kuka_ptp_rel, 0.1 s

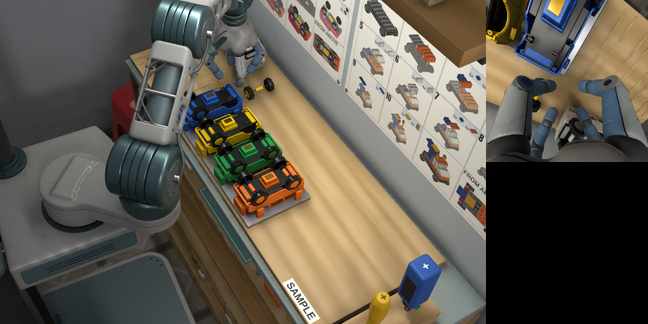R joints 43 -90 46 67 1 66 -33, 518 246 72, 1 0 -100, 19 98 0, 59, tips 0 -39 158, 39 0 157, 0 39 158, -39 0 157. Torso joints 548. Base. Camera 51 -813 1135, 26 57 -78, 91 -42 0

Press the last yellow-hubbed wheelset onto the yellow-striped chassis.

PTP_REL {A1 -0.19, A2 0.28, A3 -0.39, A4 -0.16, A5 0.03, A6 0.52, A7 -1.12}
GRIP(61.9)
SET_thumb({thumb_x 0.0, thumb_y -2.2, thumb_z 0.1})
SET_index({index_x 1.7, index_y 0.0, index_z 0.1})
SET_middle({middle_x 0.0, middle_y 2.1, middle_z -0.1})
SET_ring({ring_x -2.7, ring_y 0.0, ring_z 0.0})
